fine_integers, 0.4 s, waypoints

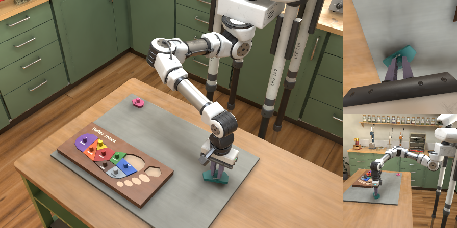R 702 220 41, 1 1 -100, 12 -99 0, 14. Base. Camera 1407 552 1000, -59 -44 -67, -60 80 1
70213,21997,4116,-31304,-1902,-160,1369,0,0,0

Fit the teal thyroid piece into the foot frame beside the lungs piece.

72666,16930,8848,-31328,-72,-155,0,8,-1,0
